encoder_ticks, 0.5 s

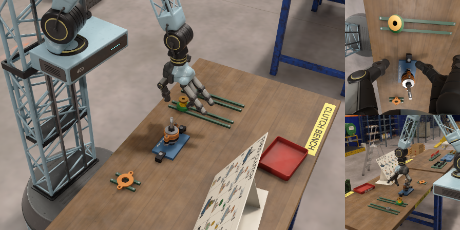R joints -19 23 -6 133 7 23 0, 514 110 127, 2 0 -100, 99 13 2, 69, tips 0 -47 176, 30 124 158, 0 45 178, -30 122 160. Torso joints 607. Base. Camera 1298 -1072 1256, -43 63 -65, 82 58 1
1827,2314,1974,3562,2123,2305,2047,69,0,-47,176,30,124,158,0,45,178,-30,122,160,607,0,0,2048

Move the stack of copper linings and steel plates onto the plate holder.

1990,2362,1988,3515,2125,2304,1902,69,0,-47,176,30,124,157,0,45,178,-30,125,157,607,0,0,2048
